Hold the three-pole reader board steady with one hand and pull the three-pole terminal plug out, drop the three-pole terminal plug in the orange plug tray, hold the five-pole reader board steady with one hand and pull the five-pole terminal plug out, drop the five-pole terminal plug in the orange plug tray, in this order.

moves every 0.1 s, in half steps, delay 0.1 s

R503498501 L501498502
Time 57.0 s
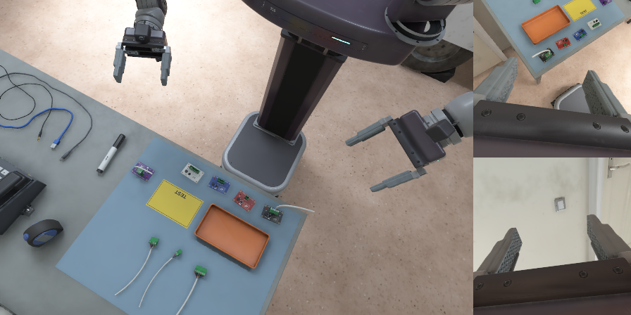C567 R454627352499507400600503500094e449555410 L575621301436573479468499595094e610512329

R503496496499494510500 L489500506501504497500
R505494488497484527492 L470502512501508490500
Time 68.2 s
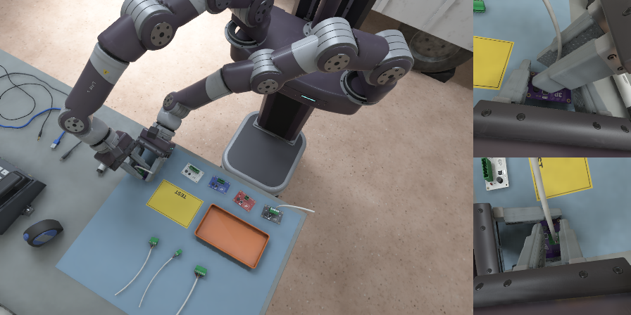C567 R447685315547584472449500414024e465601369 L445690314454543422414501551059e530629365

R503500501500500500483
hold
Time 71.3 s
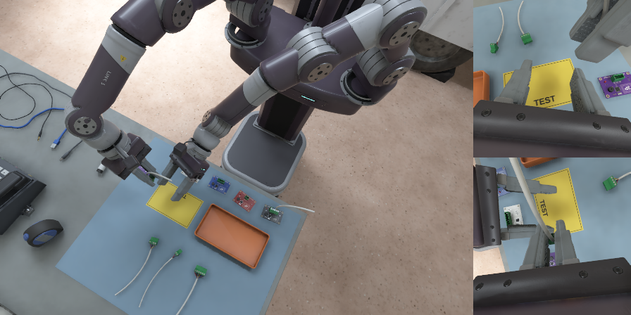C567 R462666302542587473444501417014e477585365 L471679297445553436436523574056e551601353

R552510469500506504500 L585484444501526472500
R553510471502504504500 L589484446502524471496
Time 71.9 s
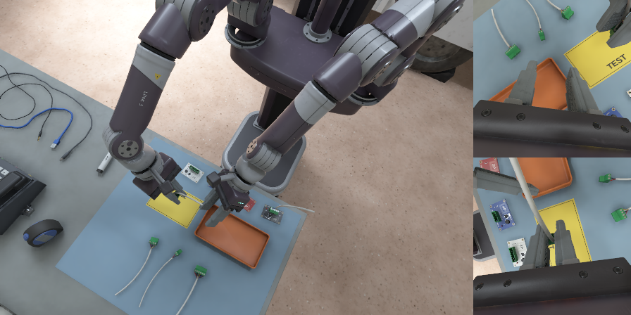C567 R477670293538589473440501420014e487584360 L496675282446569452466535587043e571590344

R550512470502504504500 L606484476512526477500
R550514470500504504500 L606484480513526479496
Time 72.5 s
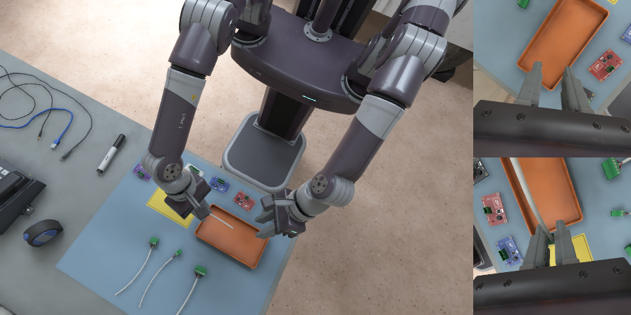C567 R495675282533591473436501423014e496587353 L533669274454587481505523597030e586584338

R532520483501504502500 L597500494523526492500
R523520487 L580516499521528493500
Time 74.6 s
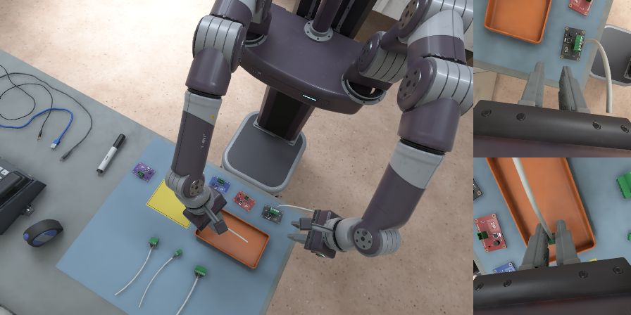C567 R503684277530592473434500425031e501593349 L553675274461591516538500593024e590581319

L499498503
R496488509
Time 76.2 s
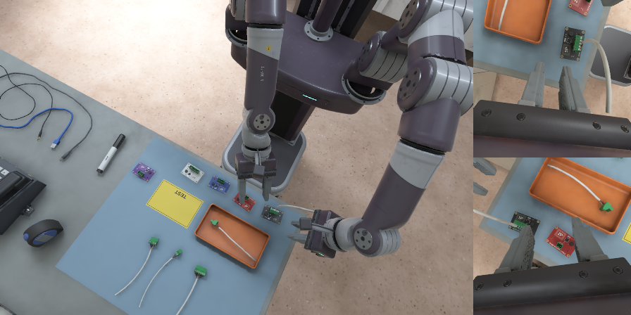C567 R528670294503577437401496490055e522577379 L553675274461591516538500593024e590581319

R568500524486534496500
R565506519486534499509
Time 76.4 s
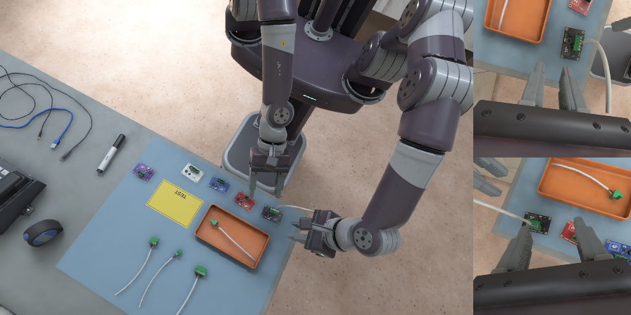C567 R536670297496574433400498504061e526581385 L553675274461591516538500593024e590581319

R559518508485534502500
R541528496485534502500e551536472
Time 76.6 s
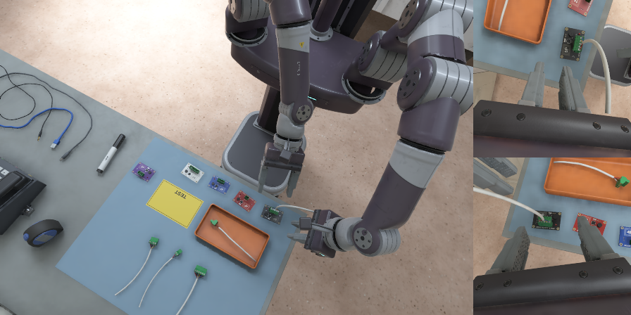C567 R543671298487571430401499517070e531583386 L553675274461591516538500593024e589581319

R514536488487534501500e544540460
R497528486489526501500e531530465
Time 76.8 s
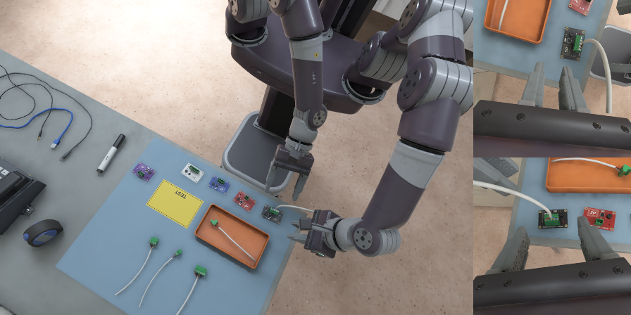C567 R547675297477567429405499530070e537587383 L553675274461591516538500593024e589581319

R494512494 L499496503
hold
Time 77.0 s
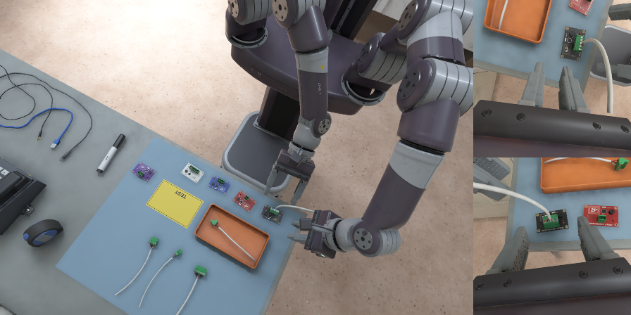C567 R546678295471565429408500538070e540590379 L553675274461591516538500593024e590582319

hold
hold
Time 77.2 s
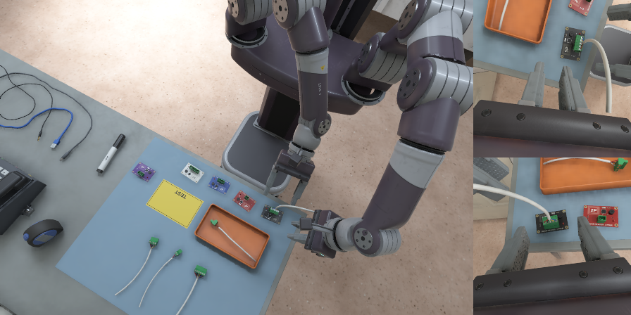C567 R546678296471564429407500538070e541591379 L553674274461591516538500593024e590582319

hold
hold
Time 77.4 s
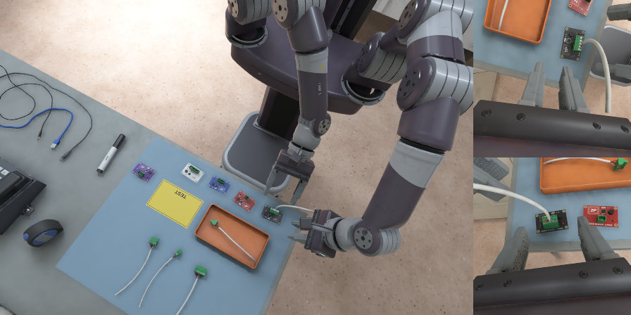C567 R546678296471564429407500538070e541591379 L553675274461591516538500593024e590582319

R498500501
hold
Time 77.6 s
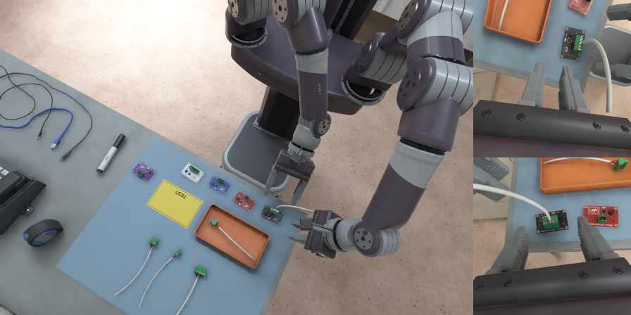C567 R546678295471564429407500538070e541591379 L553675274461591516538500593024e590582319

hold
hold
R498504492495500503500
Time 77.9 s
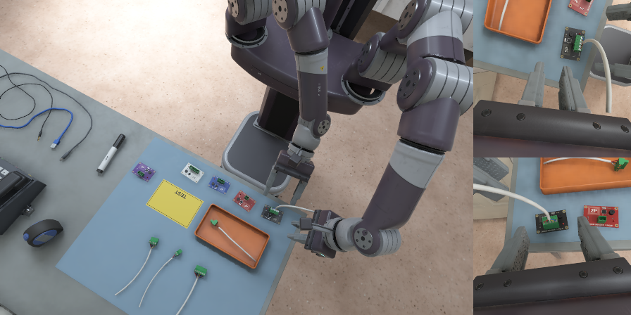C567 R546678295471564429407500538070e541591378 L553675274461591516538500593024e590582319

R496510480489500504500e508520482
R494514476489500504500e509522475
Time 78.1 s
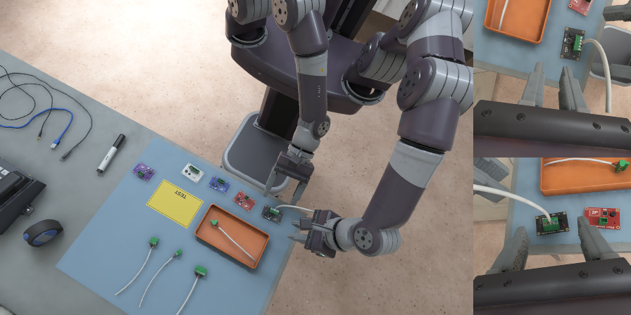C567 R546679294470562428407500538070e541592378 L553674274461591516538500593024e590582319

R495516478489500504500e512524475
R495518482489500504500
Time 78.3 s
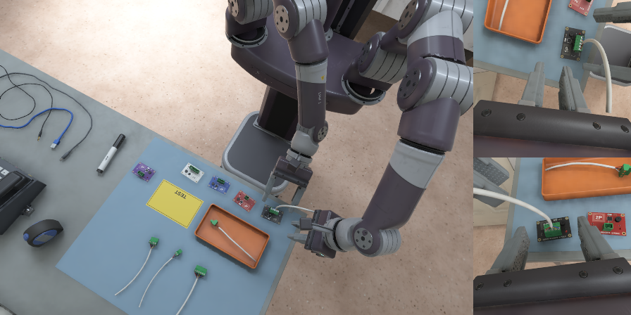C567 R545681291469559425408500538070e542594375 L553675274461591516538500593024e590582319

R495516487490500503500
R496516493494500501500
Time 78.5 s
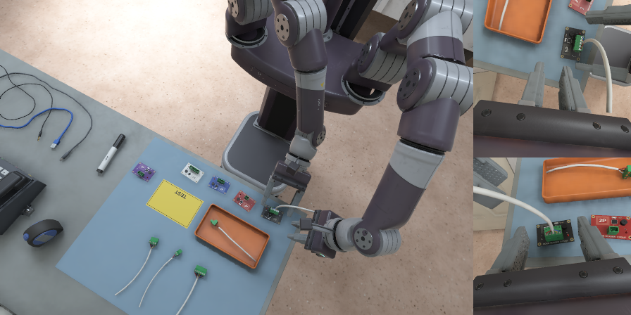C567 R544683289468556423408500538070e543597373 L553675274461591516538500593024e590582319

R498516496496500502500
R499512498
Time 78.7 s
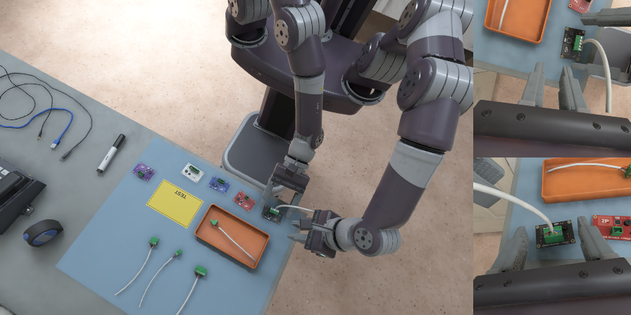C567 R544685288468554422408500539070e543600372 L553675274461591516538500593024e590582319

R500508500 L498498505
R499508503 L489502522500500504500
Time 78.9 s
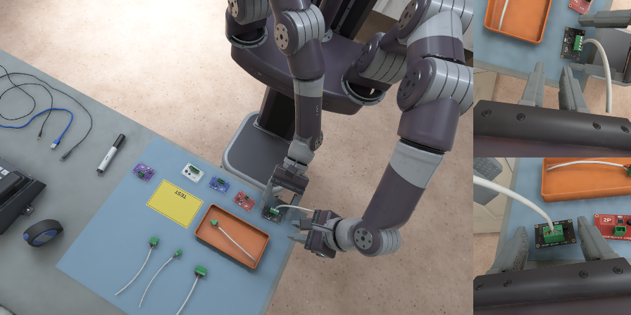C567 R544687287467554422408499538070e543602371 L553675274461591516538500593024e590582319

R499508503497500499493 L478506539503500510500
R499504503 L473510554505500513500
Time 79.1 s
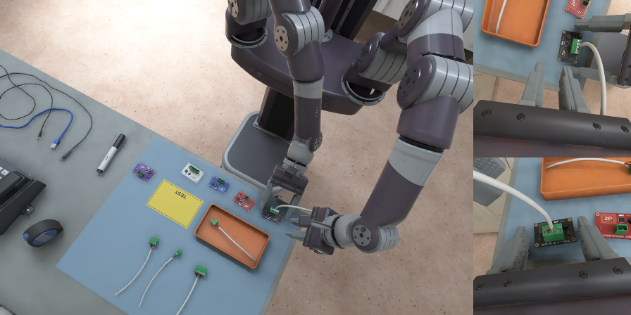C567 R544688287467553422408500538069e544603371 L551675277459590516538500593024e590581320

R497504504500500500482 L468514559505500513500
R497506504 L468520550505500513500
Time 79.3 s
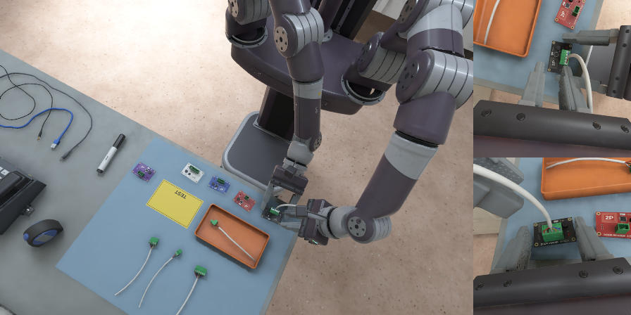C567 R544688287468552421408501538059e544604371 L548677283454587518538501593024e589581322

R497508504 L469522540506502511500
L476524527
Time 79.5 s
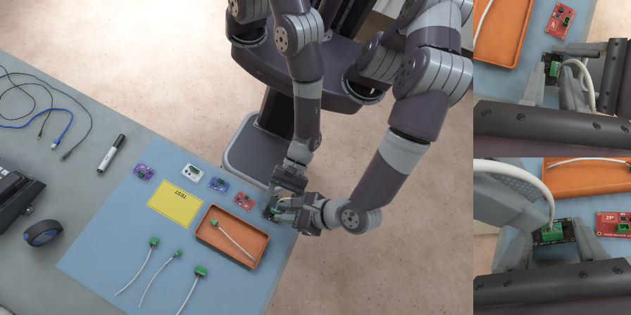C567 R544688287468552421408501538059e544604371 L546678287451585519538501593024e589582324

L484522516
L490512508
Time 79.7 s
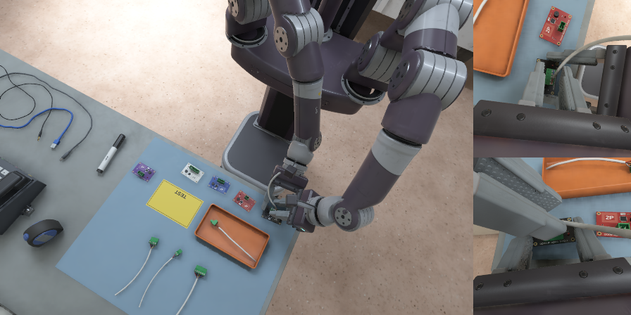C567 R544688287468552421408501538059e544604371 L543682291450584521538500592024e587583324

Le492480482
hold
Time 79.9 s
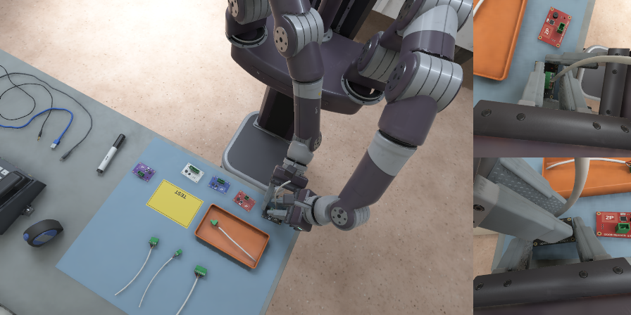C567 R544688287468552421408501538059e544604371 L542683291450584521538500592024e587584324

hold
hold
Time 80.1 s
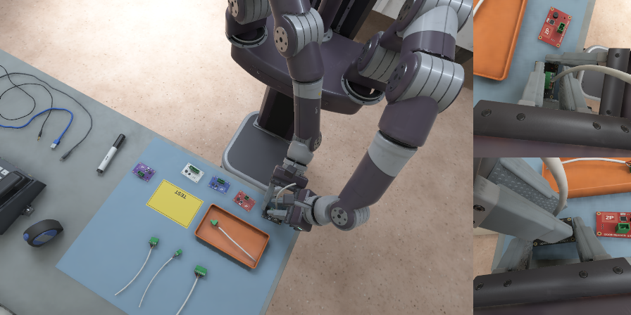C567 R544688287468552421408501538059e544604371 L542683291450584521538500592024e586584323

hold
hold
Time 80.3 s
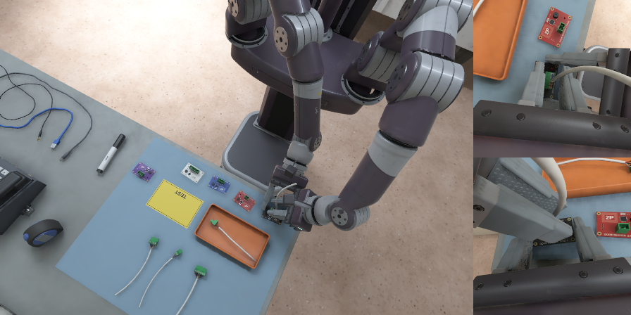C567 R544688287468552421408501538059e544604371 L542683291450584521538500592024e586584323

L496506502
L496514502500498500500
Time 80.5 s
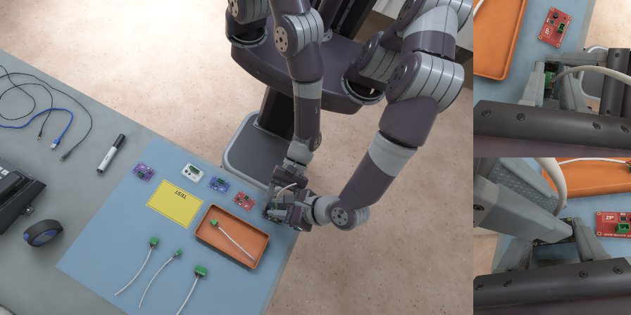C567 R544688287468552421408501538059e544604371 L542683291450584521538500592024e586584323

L496516502
L498514501
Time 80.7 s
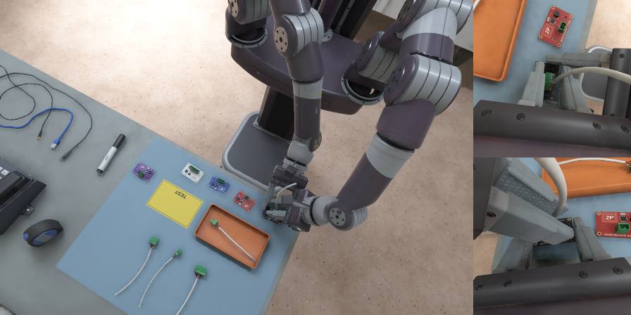C567 R544688287468552421408501538059e544604371 L542684291450584521538500593024e586585323

hold
L500502500
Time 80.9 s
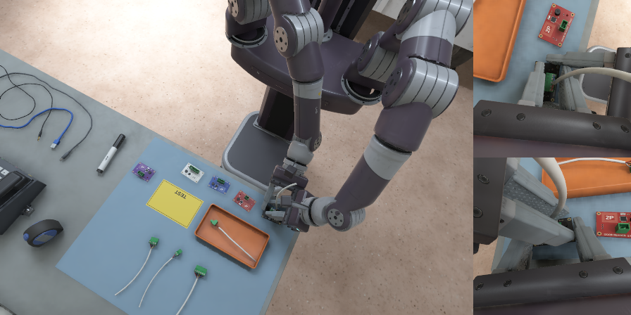C567 R544688287468552421408501538059e544604371 L541686291449584521538500593024e586586322

hold
L500500500500500500483
Le495484487
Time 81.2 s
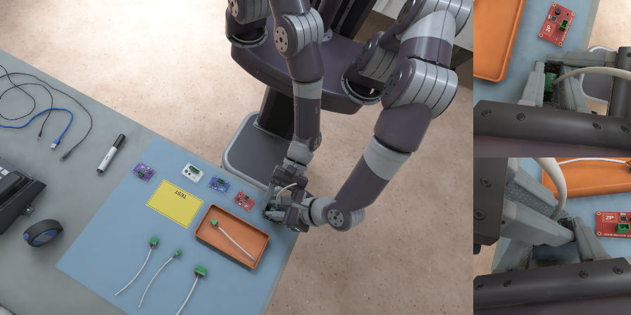C567 R544688287468552421408501538059e544604371 L541687291449584521538500593024e586586322

hold
Le496488493
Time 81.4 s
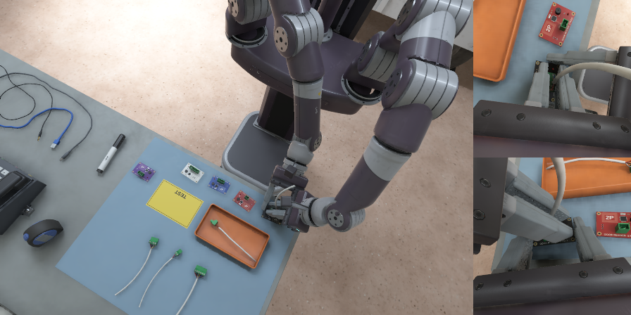C567 R544688287468552421408501538059e544604371 L541687291449584521538500593014e586586321

L499496503
R497510504 L501492502
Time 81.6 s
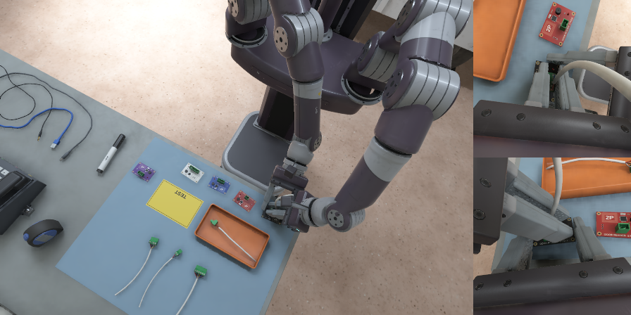C567 R544688287468552421408501538059e544604371 L541687291449584521538500593014e585585320

R497512504 L501488502
R497514504 L501482502
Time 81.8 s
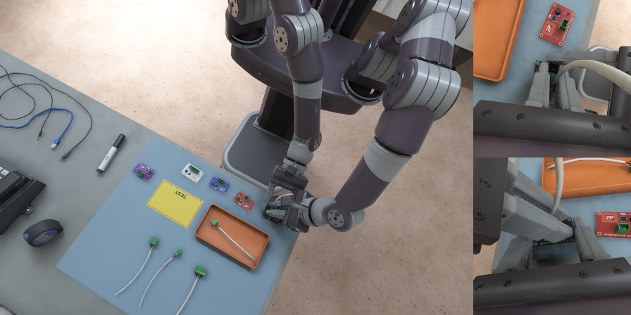C567 R544688287468552421408501538059e544604371 L541687291449584521538500593014e585585320

L502474499
L499466498
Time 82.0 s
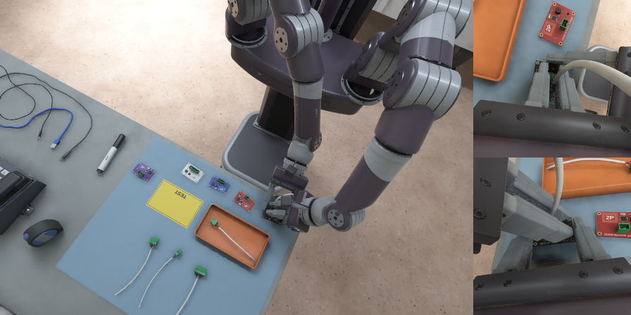C567 R544688287467552421408501539059e544604371 L542686291450584520538500593014e585585321

L497458495
L495466491
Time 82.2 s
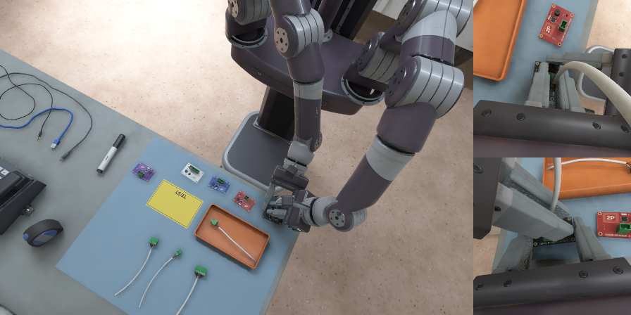C567 R545688287468551421408501538059e544604371 L542683290449584521538500593014e586583321

L493478488
L496490493
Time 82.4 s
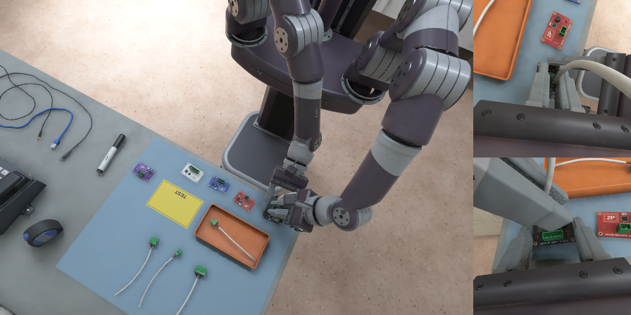C567 R545688287468551420408501538059e544604371 L541680290449584520537500593014e586581322

hold
hold
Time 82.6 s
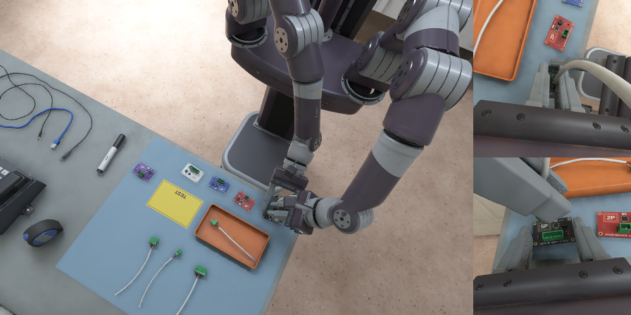C567 R545688287468551421408501538059e544604371 L541678289449584521538500593014e586580322

hold
hold
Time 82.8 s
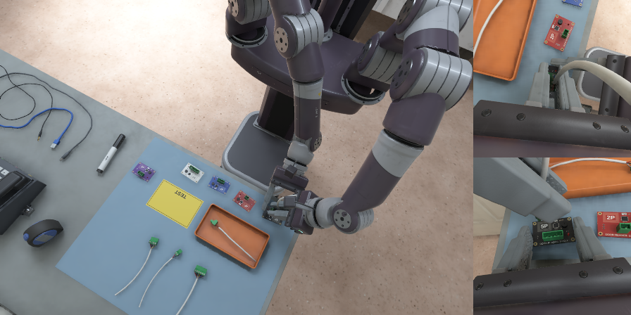C567 R545688287468551421408501538059e544604371 L541678289449584521538500593014e586580322

L497500499
hold
hold
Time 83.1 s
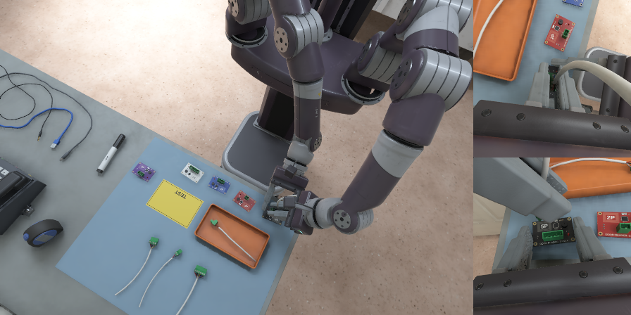C567 R545688287468551421408501538059e544604371 L541679288449584521538500593014e586580322

hold
R494506506505500502514 L485498490499498498500
R495496507505500502510 L468498479498496496500
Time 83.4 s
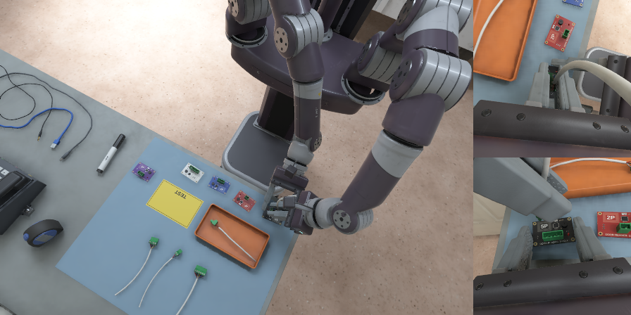C567 R545688287468551421408501538059e544604371 L540679288449584521537500593014e586581321

R495480521 L456498470498490492500
R499460530502500499500 L451496465496486489500
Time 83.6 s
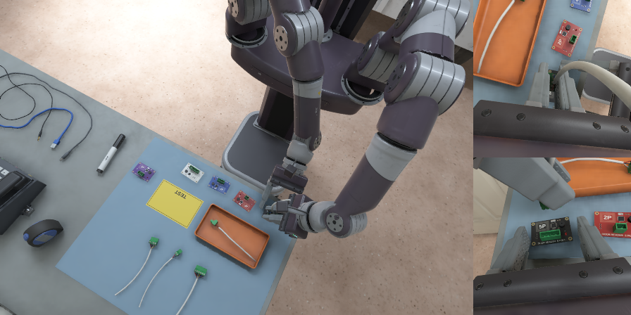C567 R544687288467553422408500538069e543603371 L536679285451585519536499593014e584581321

R497446548507500496500 L446498464494482485500
R491440562513502495500 L441500459493478483500
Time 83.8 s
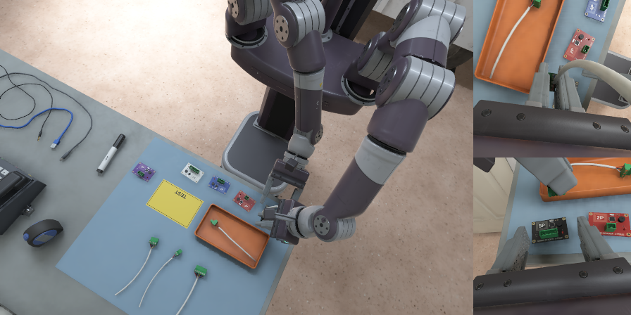C567 R544682292468554422407500538069e543599374 L531679280455588516530499595014e580582319

R485438572518502495500 L444506460493480483500
R482438574519500494500 L453514464493482488500
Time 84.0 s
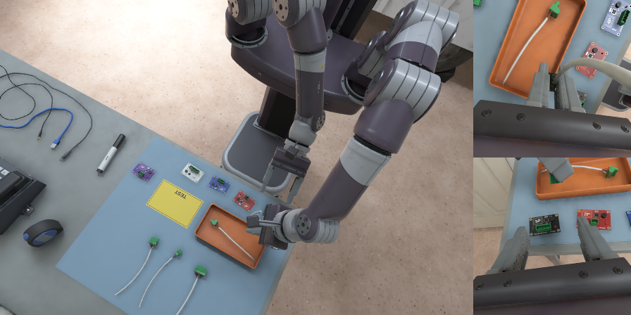C567 R543676299469559425408500538069e541591379 L525679276460591511523499597014e575584318

R481442572519502494500 L465520474495488491500
R482448567519502494500 L474522482497492495500
